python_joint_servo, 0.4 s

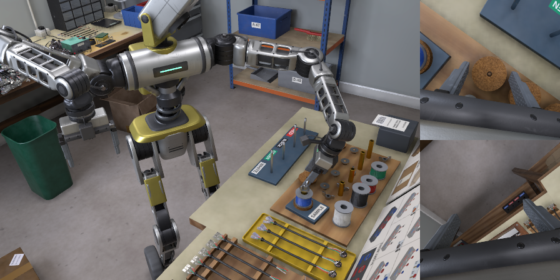R joints -13 127 21 118 -55 78 -145, 352 -305 291, 0 0 -100, 0 100 0, 110. L joints 81 54 -105 71 -65 78 -120, 440 331 36, -27 -31 -91, -76 65 0, 70. Torso joints 419. Base. Camera 1229 -304 868, -77 29 -56, 39 92 -7
right.servo_j([-0.228, 2.223, 0.367, 2.051, -0.966, 1.355, -2.531])
right.gripper.move(0.110)
left.servo_j([1.410, 0.951, -1.828, 1.242, -1.142, 1.369, -2.093])
left.gripper.move(0.070)
torso.move(0.419)
base.move(0.000, 0.000, 0.000)

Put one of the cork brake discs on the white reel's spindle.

left.servo_j([1.408, 0.953, -1.827, 1.242, -1.141, 1.364, -2.097])
left.gripper.move(0.030)
